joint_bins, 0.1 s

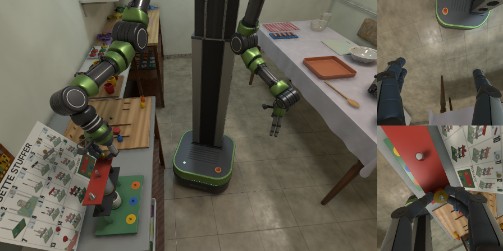R joints 5 43 46 28 -91 86, 707 -246 232, 0 -20 -98, -2 -98 20, 21, tips 0 -20 145, 12 17 146, -12 19 147. L joints 47 -18 90 -28 -100 -45, 170 390 24, 0 0 -100, -100 0 0, 126, tips 0 75 145, 12 -74 147, -12 -74 147. Torso joints 816. Base. Camera 1054 168 809, -68 -20 -70, -26 97 -2

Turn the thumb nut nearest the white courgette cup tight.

127 124 135 119 144 169 12 128 128 128 128 128 128 128 128 128 128 128 128 128 128 128 255 128 128 128 128 128 128 128 128 128 128 128 128 128
